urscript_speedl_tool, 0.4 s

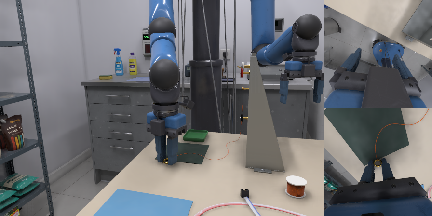R 3 294 640, -1 100 0, 81 1 -59, 24. L 442 187 822, 0 100 0, -100 0 6, 94. Base. Camera 308, -1 24 97, 100 4 0

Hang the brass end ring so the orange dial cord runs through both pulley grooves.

speedl(in_tool([0.001, 0.000, -0.023, 0.00, 0.00, 0.00]), a=5) # right
rq_move(255) # right
speedl(in_tool([0.000, 0.000, 0.000, 0.00, 0.00, 0.00]), a=5) # left
rq_move(0) # left
set_base([0.000, 0.000, 0.000])
